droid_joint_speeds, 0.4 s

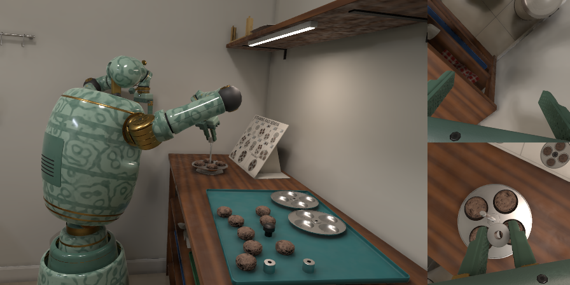R joints 137 37 -108 114 -118 82 45, 570 -127 178, 48 8 -87, 17 -99 1, 26. L joints 143 57 -99 114 164 -128 105, 445 263 240, 0 0 -100, 0 100 0, 110. Torso joints 183. Base. Camera -511 -1144 450, 72 67 -19, 69 -72 6

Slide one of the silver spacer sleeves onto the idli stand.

[-0.03, -0.16, 0.04, -0.14, 0.02, 0.02, 0.01, 0.81, 0.00, 0.00, 0.00, 0.00, 0.00, 0.00, 0.00, 0.00, 0.001, 0.000, 0.000, 0.000]
